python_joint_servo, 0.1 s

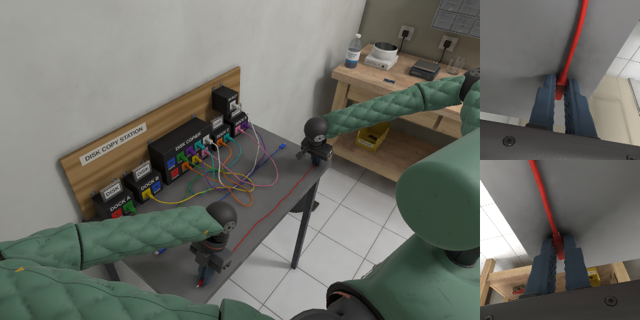R joints 108 55 -125 119 -106 82 -45, 682 -346 15, 12 -32 -94, 94 35 0, 10. L joints 105 54 -123 142 -95 89 17, 448 263 15, -12 32 -94, -93 -36 0, 11. Torso joints 589. Camera -11 442 875, 64 -40 -65, -50 -86 3
right.servo_j([1.887, 0.960, -2.173, 2.084, -1.844, 1.423, -0.790])
right.gripper.move(0.010)
left.servo_j([1.841, 0.940, -2.155, 2.477, -1.662, 1.558, 0.300])
left.gripper.move(0.011)
torso.move(0.589)

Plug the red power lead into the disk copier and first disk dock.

right.gripper.move(0.000)
left.gripper.move(0.000)
